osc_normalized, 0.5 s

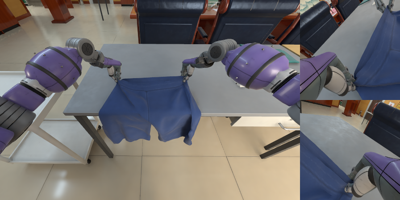R 677 -170 819, -6 16 -99, 94 35 0, 0, tips 14 38 124, 22 49 125, 3 48 126, -12 47 122. L 676 170 817, -1 0 -100, -81 58 1, 0, tips 15 -41 124, 22 -51 126, 5 -49 126, -12 -47 122. Base. Head 0 49. Camera 190 2 1205, 66 0 -75, 0 -100 0

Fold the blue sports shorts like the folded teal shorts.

[0.000, 0.001, 0.002, 0.000, 0.000, 0.000, 0.99, 0.000, 0.000, 0.000, 0.000, 0.000, 0.000, 0.000, 0.000, 0.000, 0.000, 0.000, 0.000, 0.000, 0.000, 0.000, 0.000, 0.000, 0.000, 1.00, 0.000, 0.000, 0.000, 0.000, 0.000, 0.000, 0.000, 0.000, 0.000, 0.000, 0.000, 0.000, 0.260, -0.372, 0.000, 0.000, 0.000]
